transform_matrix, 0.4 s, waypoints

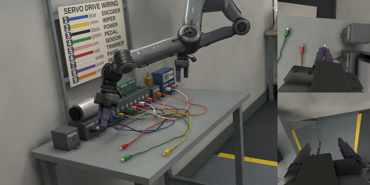R 222 -238 847, 9 -2 -100, -29 -96 -1, 94. L 384 721 914, 19 39 -90, 89 -45 0, 11. Base. Camera -197 2014 1411, 29 -92 -27, -96 -27 -11
right matrix: 0.951 -0.294 0.093 0.222 -0.294 -0.956 -0.017 -0.238 0.094 -0.011 -0.996 0.847; gripper: 0.094
left matrix: 0.410 0.891 0.193 0.384 0.804 -0.453 0.385 0.721 0.431 -0.003 -0.902 0.914; gripper: 0.011
base: 0.000 0.000 0.000

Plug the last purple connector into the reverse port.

right matrix: 0.951 -0.294 0.093 0.221 -0.294 -0.956 -0.018 -0.238 0.094 -0.010 -0.995 0.847
left matrix: 0.633 0.717 0.292 0.355 0.649 -0.697 0.306 0.645 0.423 -0.005 -0.906 0.948; gripper: 0.000
